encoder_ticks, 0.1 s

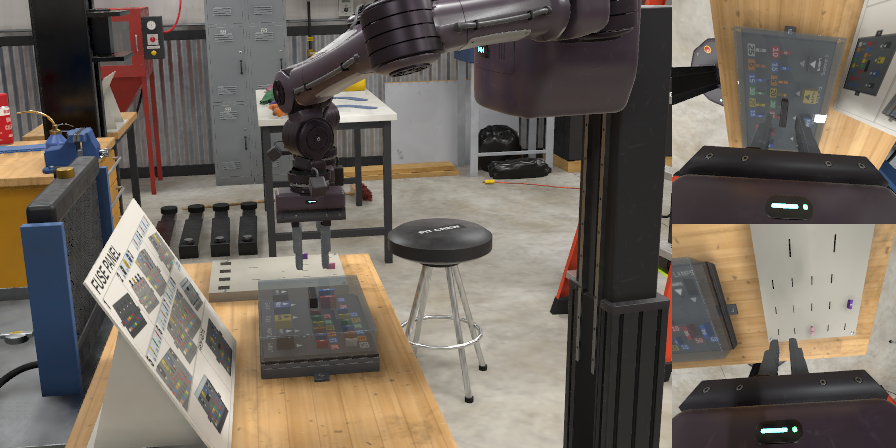R joints 66 64 -90 113 -74 -18 143, 381 -270 116, 0 0 -100, -12 -99 0, 14. L joints 85 11 -107 86 -72 -4 68, 452 3 129, 0 0 -100, 99 -12 0, 32. Torso joints 937. Base. Camera 697 1354 565, -20 -94 -26, -98 22 -3
2801,2775,1029,3334,1203,1845,3680,14,3011,2174,832,3022,1231,1999,2821,32,937,0,0,2048

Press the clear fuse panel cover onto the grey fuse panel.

2802,2775,1029,3334,1202,1846,3681,14,3054,2235,834,3082,1218,2024,2818,32,937,0,0,2048
